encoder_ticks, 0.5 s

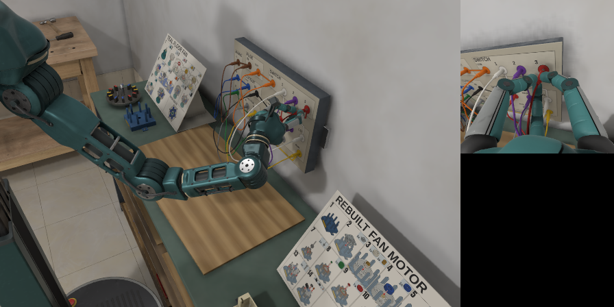R joints 37 40 72 110 -79 52, 688 -181 1219, 96 29 -4, 20 -74 -64, 6, tips 0 -9 153, 13 7 155, -9 5 153. Torso joints 724. Base. Camera 121 -834 1766, 38 67 -63, 88 -48 2
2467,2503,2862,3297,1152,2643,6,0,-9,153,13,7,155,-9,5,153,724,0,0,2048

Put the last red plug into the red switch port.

2462,2513,2841,3296,1153,2632,0,0,-8,152,9,5,153,-3,1,151,724,0,0,2048
